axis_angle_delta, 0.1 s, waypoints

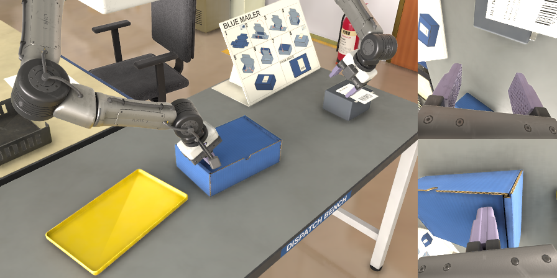R 416 -62 911, 2 41 -91, -4 -91 -41, 0. L 442 445 974, -52 -1 -85, 85 1 -52, 70. Base. Camera 1162 -639 1648, -65 50 -58, 62 78 -2

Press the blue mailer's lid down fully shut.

right position: 0.0 0.0 -0.4; rotation: -0.99 0.13 0.07 0.2
left position: 1.9 4.6 -0.1; rotation: 0.09 -0.93 -0.36 2.8
base: -0.1 0.0 0.0
